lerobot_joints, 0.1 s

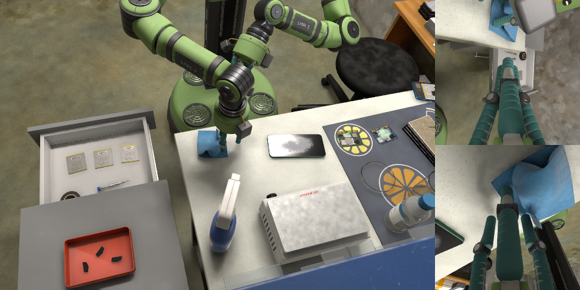R joints 91 32 -95 74 92 -86 53, 568 -184 283, 0 1 -100, -19 -98 -1, 43. L joints 55 9 -69 119 22 -79 135, 453 -152 345, 59 -58 -57, 40 -40 82, 2. Torso joints 561. Camera 1010 -369 1051, -48 17 -86, 25 97 5
{"right_j1.pos": 90.9, "right_j2.pos": 32.2, "right_j3.pos": -94.6, "right_j4.pos": 73.9, "right_j5.pos": 92.4, "right_j6.pos": -85.7, "right_j7.pos": 52.6, "right_grip.pos": 42, "left_j1.pos": 54.5, "left_j2.pos": 9.4, "left_j3.pos": -69.1, "left_j4.pos": 118.9, "left_j5.pos": 21.8, "left_j6.pos": -78.6, "left_j7.pos": 135.3, "left_grip.pos": 2, "t1.pos": 560.6}

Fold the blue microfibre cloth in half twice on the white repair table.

{"right_j1.pos": 89.8, "right_j2.pos": 32.2, "right_j3.pos": -94.8, "right_j4.pos": 73.9, "right_j5.pos": 91.7, "right_j6.pos": -84.6, "right_j7.pos": 52.5, "right_grip.pos": 42, "left_j1.pos": 54.5, "left_j2.pos": 9.4, "left_j3.pos": -69.1, "left_j4.pos": 118.9, "left_j5.pos": 21.8, "left_j6.pos": -78.5, "left_j7.pos": 135.3, "left_grip.pos": 0, "t1.pos": 560.7}
